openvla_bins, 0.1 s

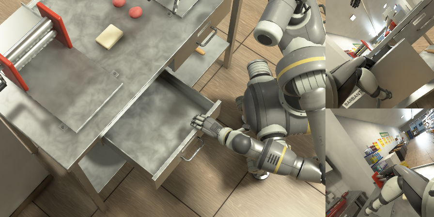R -3 -340 1499, -55 83 -12, -83 -53 15, 81, tips 13 -10 103, 18 89 104, 3 90 105, -11 90 102, -24 88 86. L 156 64 1760, -36 9 93, 69 70 20, 62, tips 13 -3 105, 18 -77 105, 3 -77 105, -10 -77 102, -24 -80 90. Camera 1704, -4 -42 -91

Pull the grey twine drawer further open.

128 128 128 128 128 128 255 128 128 128 128 128 128 128 128 128 128 128 128 128 128 128 136 135 125 128 128 128 195 128 128 128 128 128 128 128 128 128 128 128 128 129 129 128
